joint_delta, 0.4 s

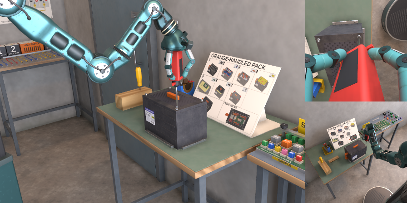R joints 30 38 99 -15 -98 -163, 507 -280 298, 3 0 -100, -58 81 -2, 42, tips 0 -27 151, 25 15 150, -27 16 151. Torso joints 822. Base. Camera -454 -916 630, 74 58 -35, 60 -80 -7

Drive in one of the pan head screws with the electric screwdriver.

R500493485500513504485t500529485i464479477m538478475 B500500500
